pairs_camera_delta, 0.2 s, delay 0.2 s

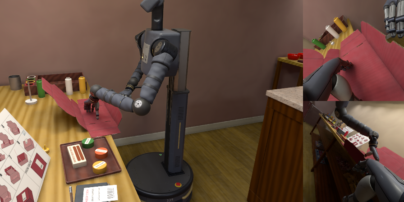R -188 40 1774, -19 98 -9, -29 -14 -95, 79, tips 15 1 125, 21 92 126, 4 98 125, -13 98 122, -27 92 108. L -363 82 1617, -5 92 39, 49 36 -79, 96, tips 16 12 122, 21 -106 124, 4 -106 125, -13 -107 122, -28 -103 103. Base. Camera 1480, 2 -93 -37

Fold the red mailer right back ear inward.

R: position x=-57 y=-65 z=+38 rotation rx=-7.6 ry=-0.1 rz=+3.0 grip=-26 thumb thumb_x=+0 thumb_y=+11 thumb_z=+0 index index_x=+0 index_y=-13 index_z=+0 middle middle_x=+0 middle_y=-18 middle_z=+0 ring ring_x=+0 ring_y=-18 ring_z=+0 little little_x=+0 little_y=-11 little_z=+1 | L: position x=+3 y=+14 z=+1 rotation rx=-1.2 ry=+0.6 rz=-1.4 grip=-8 thumb thumb_x=-1 thumb_y=-4 thumb_z=+1 index index_x=+0 index_y=+1 index_z=+0 middle middle_x=+1 middle_y=+16 middle_z=+3 ring ring_x=+0 ring_y=+0 ring_z=+0 little little_x=+0 little_y=-1 little_z=+0 | base forward=+0 left=+0 turn_left=+0.0
